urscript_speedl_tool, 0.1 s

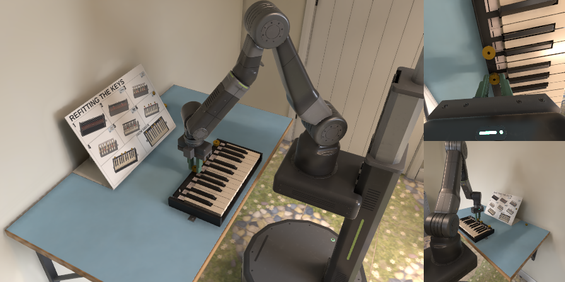R -50 942 1014, 0 100 0, 84 0 -54, 22. Base. Camera 1004, 1 63 78, 100 -1 0

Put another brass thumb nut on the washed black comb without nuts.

speedl(in_tool([0.000, 0.000, 0.000, -0.01, 0.00, 1.90]), a=5)
rq_move(168)
set_base([0.000, 0.000, 0.00])
